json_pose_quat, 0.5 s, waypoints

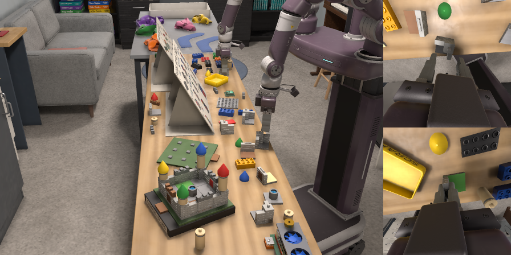R 168 -598 34, -1 1 -100, -45 -89 0, 11. L 420 73 86, 1 0 -100, -65 -76 0, 48. Base. Camera 1258 1050 770, -42 -77 -48, -88 48 0
{"right": {"position": [0.168, -0.598, 0.034], "rotation": [0.003, -0.973, 0.229, 0.004], "gripper": 0.011}, "left": {"position": [0.420, 0.073, 0.086], "rotation": [0.000, -0.939, 0.345, -0.004], "gripper": 0.048}, "base": [0.000, 0.000, 0.000]}

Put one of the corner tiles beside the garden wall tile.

{"right": {"position": [0.170, -0.594, 0.086], "rotation": [0.004, -0.973, 0.231, 0.004], "gripper": 0.000}, "left": {"position": [0.421, 0.072, 0.053], "rotation": [-0.001, -0.939, 0.345, -0.003], "gripper": 0.038}}
